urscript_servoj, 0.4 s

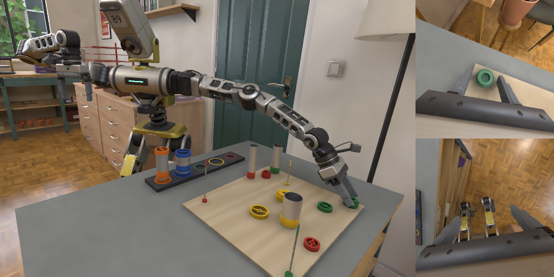R joints 117 45 -86 123 -61 98 -99, 312 -139 263, 0 0 -100, 0 -100 0, 110. L joints 77 79 -121 29 -66 29 21, 307 871 34, 25 60 -76, 92 -38 0, 57. Torso joints 312. Base. Camera 1043 619 427, -91 -27 -32, -30 95 4
servoj([2.0412, 0.7769, -1.4952, 2.1429, -1.0645, 1.7172, -1.7233]) # right
rq_move(0) # right
servoj([1.3518, 1.3799, -2.1147, 0.5133, -1.1478, 0.5089, 0.3663]) # left
rq_move(122) # left
set_torso([0.312])
set_base([0.000, 0.000, 0.0000])

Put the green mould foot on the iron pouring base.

servoj([1.3353, 1.3731, -2.1102, 0.5048, -1.1297, 0.5042, 0.3586]) # left
rq_move(215) # left
set_base([0.000, 0.000, 0.0003])
